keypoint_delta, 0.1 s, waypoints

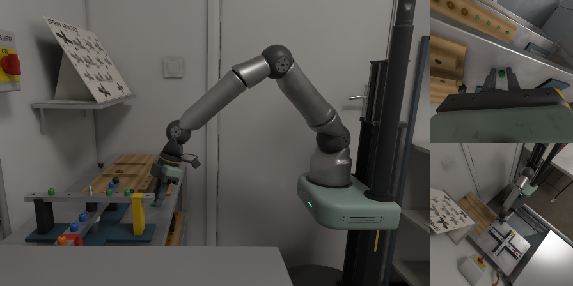R -173 388 873, -29 94 -17, 50 -1 -87, 23. Base. Camera 403, 0 23 97, 100 -1 0

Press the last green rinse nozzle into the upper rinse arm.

R501500500509500480487500520 B500500500
